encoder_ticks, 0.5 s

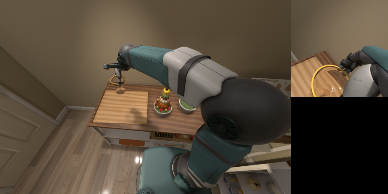R joints -42 5 99 36 23, 452 388 478, -10 23 -97, 91 41 1, 74, tips 15 1 125, 21 91 125, 4 89 125. Torso joints 671. Base. Camera 16 181 858, 63 6 -77, 10 -99 0
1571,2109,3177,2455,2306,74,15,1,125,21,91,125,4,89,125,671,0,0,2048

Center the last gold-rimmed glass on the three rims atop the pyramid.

1719,1978,3304,2467,2303,59,17,20,125,21,78,126,5,83,125,671,0,0,2048
